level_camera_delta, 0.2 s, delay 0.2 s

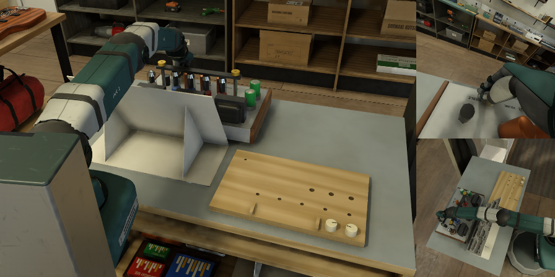R -128 678 1346, -26 95 19, 58 0 81, 0, tips 15 41 124, 23 50 126, 7 50 125. Base. Camera 767, -2 59 81, 100 3 0

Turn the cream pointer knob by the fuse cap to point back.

R496499486t500504499i499498499m499499499 B500500500
